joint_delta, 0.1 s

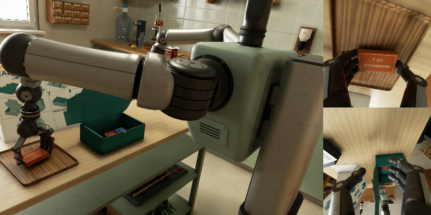R joints 109 39 -119 75 -60 38 -46, 640 -226 990, 0 42 -91, -100 2 1, 54, tips 0 -37 145, 23 35 147, 0 35 147, -23 35 147. L joints 96 38 -118 73 -69 11 49, 616 327 854, 0 1 -100, -22 98 1, 85, tips 0 52 145, 23 -50 147, 0 -50 147, -23 -50 147. Torso joints 727. Base. Camera -193 650 1380, 58 -74 -35, -75 -65 12

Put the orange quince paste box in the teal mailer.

R500501500501500499500501t500500500i500500500m500500500r500500500 L538513504533475511453485t500476498i500516500m500516500r500515500 B500500500
